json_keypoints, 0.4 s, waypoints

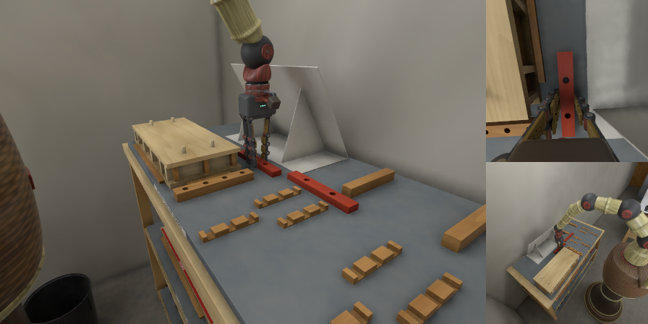R 700 -94 43, -1 0 -100, 96 -27 -1, 29. Base. Camera 184 -571 321, 64 67 -38, 71 -70 -3
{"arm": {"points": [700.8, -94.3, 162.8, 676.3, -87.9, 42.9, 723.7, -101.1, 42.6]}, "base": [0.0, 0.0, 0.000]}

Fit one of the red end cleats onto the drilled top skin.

{"arm": {"points": [700.7, -94.1, 167.4, 690.4, -91.6, 47.5, 709.7, -96.9, 47.4]}}
